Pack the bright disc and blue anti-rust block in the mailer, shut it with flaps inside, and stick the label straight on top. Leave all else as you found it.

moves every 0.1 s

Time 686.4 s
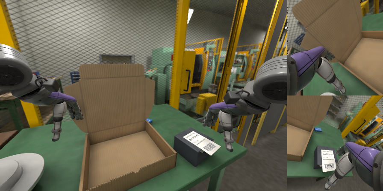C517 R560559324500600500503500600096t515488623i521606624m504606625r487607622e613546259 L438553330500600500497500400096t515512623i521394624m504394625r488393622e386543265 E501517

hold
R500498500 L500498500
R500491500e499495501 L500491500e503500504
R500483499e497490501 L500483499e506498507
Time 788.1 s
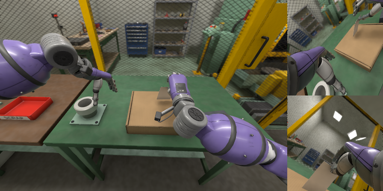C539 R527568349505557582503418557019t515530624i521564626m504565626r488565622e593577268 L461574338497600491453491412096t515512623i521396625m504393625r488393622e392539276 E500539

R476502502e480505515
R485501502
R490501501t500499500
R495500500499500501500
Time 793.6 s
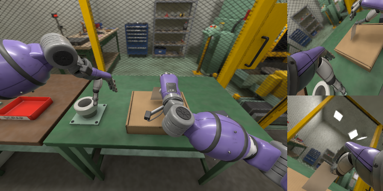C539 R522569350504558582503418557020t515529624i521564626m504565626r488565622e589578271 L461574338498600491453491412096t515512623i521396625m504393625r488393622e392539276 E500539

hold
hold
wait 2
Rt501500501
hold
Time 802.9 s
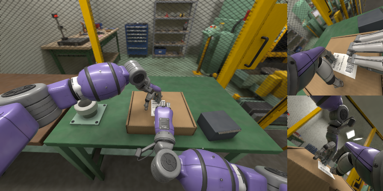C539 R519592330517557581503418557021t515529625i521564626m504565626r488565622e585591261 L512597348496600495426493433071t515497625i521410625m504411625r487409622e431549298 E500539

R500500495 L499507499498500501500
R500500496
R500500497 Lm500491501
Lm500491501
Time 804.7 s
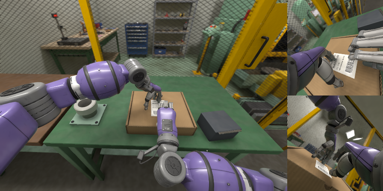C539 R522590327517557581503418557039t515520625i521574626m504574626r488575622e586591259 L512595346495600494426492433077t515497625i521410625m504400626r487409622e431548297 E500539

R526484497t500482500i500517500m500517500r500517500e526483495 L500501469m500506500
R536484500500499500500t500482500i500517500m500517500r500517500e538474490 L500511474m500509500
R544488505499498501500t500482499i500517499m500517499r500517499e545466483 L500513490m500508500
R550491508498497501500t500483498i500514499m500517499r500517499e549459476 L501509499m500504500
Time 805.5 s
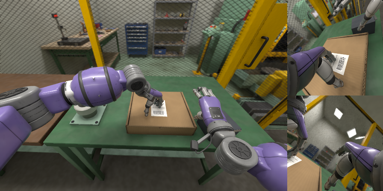C539 R559581331510559580500420560096t515487623i521606624m504606625r487607622e618561242 L512597339496600495426493433073t515497625i521410625m504407624r487409622e427550296 E500539

R553491509498496501500 L497491495
R554491509498496501500 L498493481m500504501e493493499
R551492509499497501500 L500501468m500499500
R540494507499498500500 L501510474
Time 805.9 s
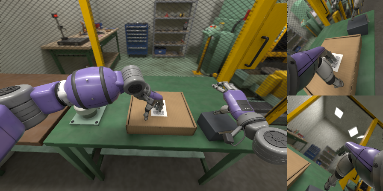C539 R580577334505561579498421561096t515487623i521606624m504606625r487607622e624542229 L512596330495600493426492433071t515497625i521410625m504411626r487409622e424548296 E500539

R527496505 L500513489
R514498503500499500500 L500509499
L499507500m500499501
L499507500
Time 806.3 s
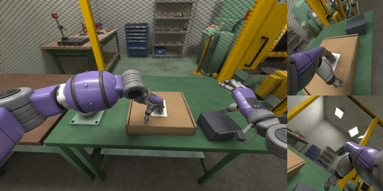C539 R585576335504561579497421562096t515487623i521606624m504606625r487607622e625537226 L512597329496600495426493433071t515497625i521410625m504411624r487409622e423550295 E500539

Lm500498501
hold
Lm500497502
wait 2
L499502500t500506499i500494500m500490501r500494500
L499497500t500511500i500488500m500482501r500489500
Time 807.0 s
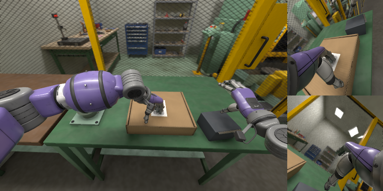C539 R585576335504561579498421561096t515487623i521606624m504606625r487607622e625538226 L512597329496600494426493433077t515500624i521406625m504408625r487406622e423550295 E500539

L498488501t500515498i500486499m500475499r500485500
L495479501499499501500m500479498
L485475502500497501500t500505499m500496499
L474477503500495500500m500506501
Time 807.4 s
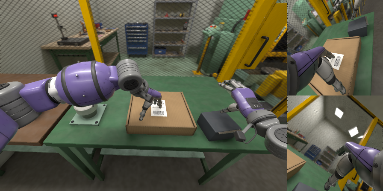C539 R585576335504561579498421561096t515487623i521606624m504606625r487607622e625538226 L507589329495600494428492431096t515512623i521394624m504387624r487393622e421546295 E500539

L462482506499492500500m500508501e472488488
L454484507499491500500e467488484
L450486507500490500500e465490480
L450487506500490500500
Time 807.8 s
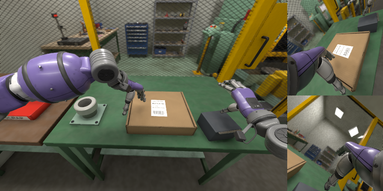C539 R585576335504561579497421561096t515487623i521606624m504606625r487607622e625538226 L489582332496600493437492422096t515512623i521394624m504393625r487393622e408542289 E500539

L451486507500490500500
L450486507499490500500
L452487507499491501500
L456488506500492501500
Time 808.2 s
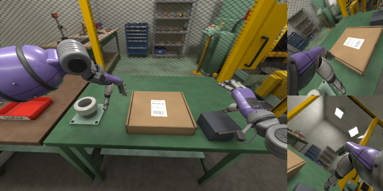C539 R585576335504561579498421561096t515487623i521606624m504606625r487607622e625538226 L469577335497600492448491415096t515512623i521394624m504393625r487393622e397540280 E500539

L466490505500493500500
L477493503500495500500
L489498502e495494495
Le498496498
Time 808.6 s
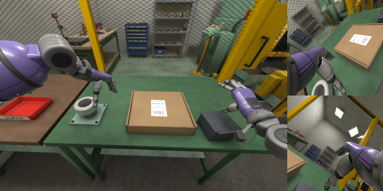C539 R585576335504561579498421562096t515487623i521606624m504606625r487607622e625537226 L461574337498600492453492412096t515512623i521394624m504393625r487393622e392538275 E500539

L500500500
hold
hold
hold
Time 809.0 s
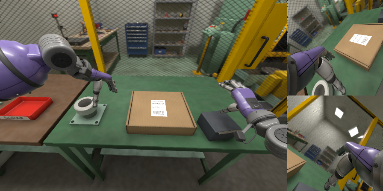C539 R585576335504561579498421562096t515487623i521606624m504606625r487607622e625538226 L461574337497600492453492412096t515512623i521394624m504393625r487393622e391538275 E500539

hold
hold
hold
hold
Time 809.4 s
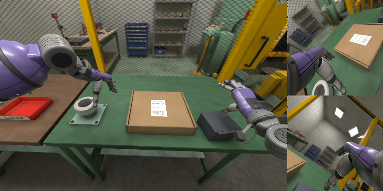C539 R585576335504561579498421562096t515487623i521606624m504606625r487607622e625538226 L461574337497600492453492412096t515512623i521394624m504393625r487393622e392538275 E500539

done
